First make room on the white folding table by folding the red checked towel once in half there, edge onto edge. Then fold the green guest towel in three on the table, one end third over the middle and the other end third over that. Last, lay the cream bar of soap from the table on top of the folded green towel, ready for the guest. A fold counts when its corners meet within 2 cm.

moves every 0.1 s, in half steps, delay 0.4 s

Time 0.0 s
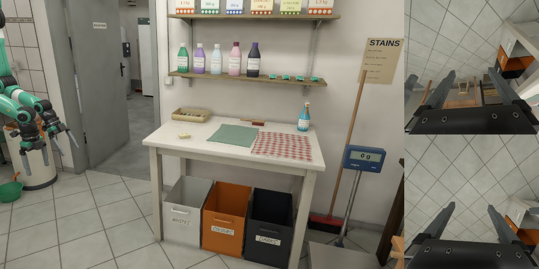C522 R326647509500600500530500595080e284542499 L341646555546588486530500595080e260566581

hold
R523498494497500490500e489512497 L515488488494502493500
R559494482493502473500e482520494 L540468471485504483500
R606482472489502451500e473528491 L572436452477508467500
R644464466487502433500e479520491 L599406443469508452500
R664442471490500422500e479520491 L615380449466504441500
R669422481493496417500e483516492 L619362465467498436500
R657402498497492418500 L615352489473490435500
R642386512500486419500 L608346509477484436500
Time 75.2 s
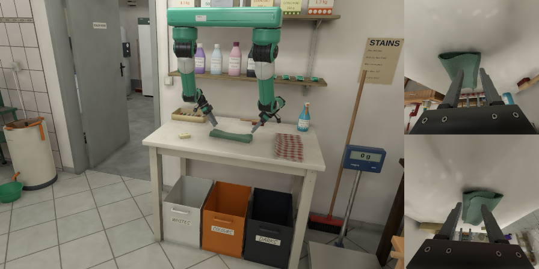C522 R591651660447583519467501406050e593589598 L530651685553583482533499594045e488589638

R500500500
R498500501500502500493 L508500498500498500484
R492504500500516500500 L544500486499492498500
R484508502500532500492 L586504471498484494470
R478514502500542500500 L617508459496480491500
R476516502500546500495 L630510458497478490460
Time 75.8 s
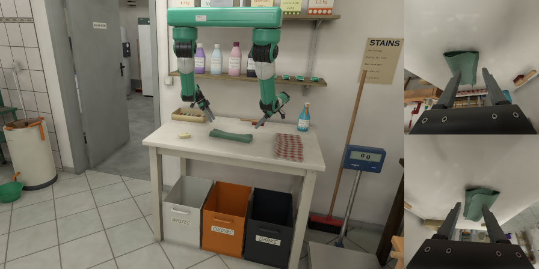C522 R595645659447582519467500406050e595589599 L525645687553583482533500594050e486588639

R476518504500542500500 L630512460497480490460
R479522506500538500500 L628518460498482492460
R479524506501526502500 L620522462498486494464
R483528506501518502500 L611526467501490496472
R486532508 L603536469
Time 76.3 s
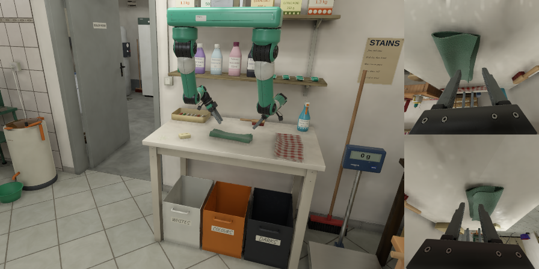C522 R592647660453583531445500417032e588593589 L545646681558580487522500598049e491591631

R488536509500504500500 L592546474
R490538509 L572554481
R493538506 L546556488
R497536503 L523554494
R498532501500500500484 L510548497
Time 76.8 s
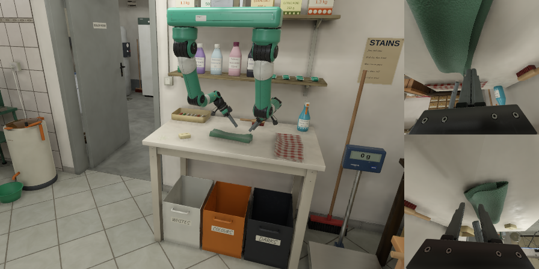C522 R588652661458582538432500426032e585595586 L568651673561579491514500599000e498591629

R498520501 L502532501
R498510499502500499475
R495502495 L498506501
R494500491500500500493
R492500492
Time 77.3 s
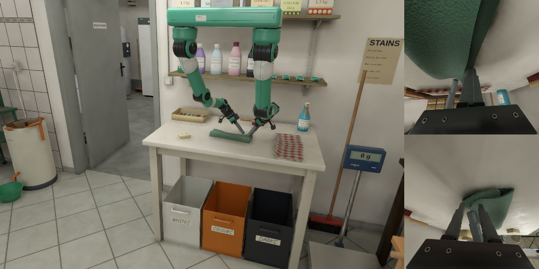C522 R586660662458582538432500427032e585594587 L578662671562578492514500599000e505587634

R494500493
hold
hold
hold
R504496501
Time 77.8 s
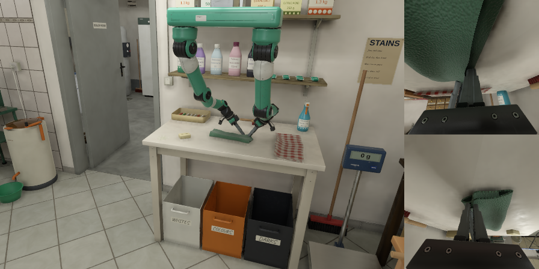C522 R585661661459582539432500427006e584595586 L578664671562578492514500599000e506586635

R507492504
R512488507
R513490509
R510492508500500500495
hold
R501498502
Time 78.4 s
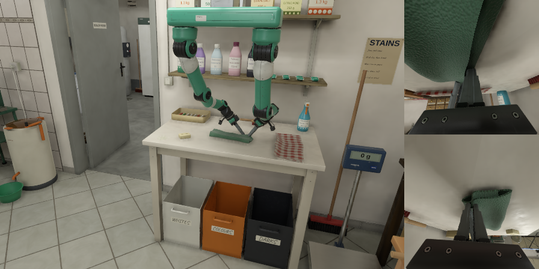C522 R586660661458582539432500427006e584594586 L578664671562578492514500599000e506587635

hold
hold
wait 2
R503500503
R506500507500500500511
R509500510
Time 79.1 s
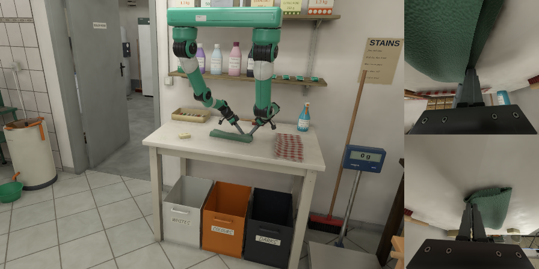C522 R587659662458582539432500427003e585594587 L578664671562578492514500599000e506587635

R511500512500500500509
R514500515
R520500520
R521504524
R520508522
R515514517
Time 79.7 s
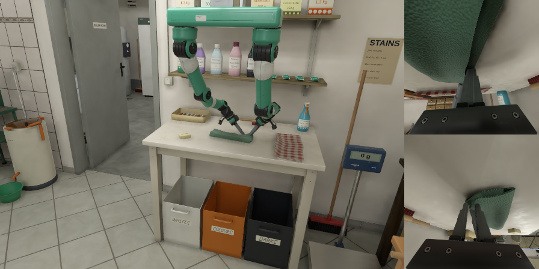C522 R589659664458582539432500427016e586594589 L578664671562578492514500599000e506587635

R508518508
R503518503
hold
R500496500
R501478498499500498523
